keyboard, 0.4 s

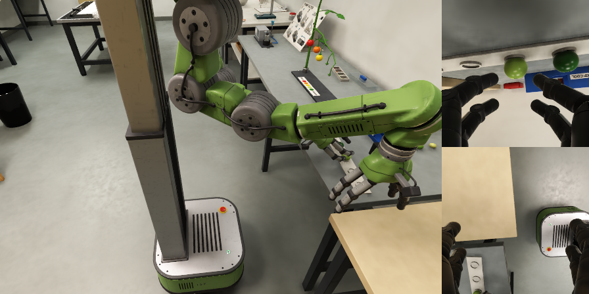R 340 482 385, 0 100 0, -100 0 -6, 126, tips 18 -74 147, 18 74 147, -18 74 147, -18 -74 147. L 461 617 735, 86 51 -7, 15 -11 98, 41, tips 19 28 147, 18 -28 146, -18 -29 147, -18 28 147. Base. Camera 1456, -1 63 77, 100 1 0

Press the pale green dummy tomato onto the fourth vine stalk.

L> d19 f18 s1
